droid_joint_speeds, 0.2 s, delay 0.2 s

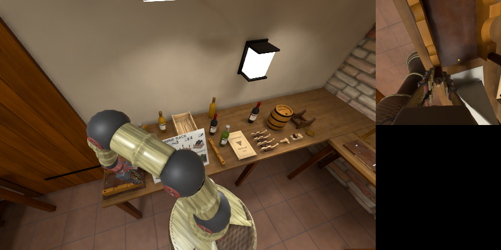R joints -14 27 40 89 -12 38 -19, 495 81 923, -20 -18 -96, 68 -73 0, 20. Torso joints 379. Base. Camera 29 135 1867, 42 -50 -76, -76 -65 0

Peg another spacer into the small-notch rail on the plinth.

[0.00, 0.00, 0.00, 0.00, 0.00, 0.00, 0.00, 0.72, 0.000, 0.000, 0.000, 0.00]
